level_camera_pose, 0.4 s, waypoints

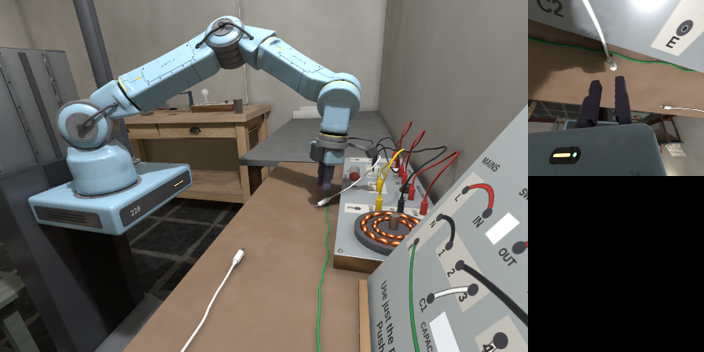R 128 242 561, -14 99 -2, 22 1 -98, 21. Base. Camera 304, -2 35 94, 100 7 0
R532561390486599498522501402021 B500500500

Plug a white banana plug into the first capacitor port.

R532571390487599497522500402021
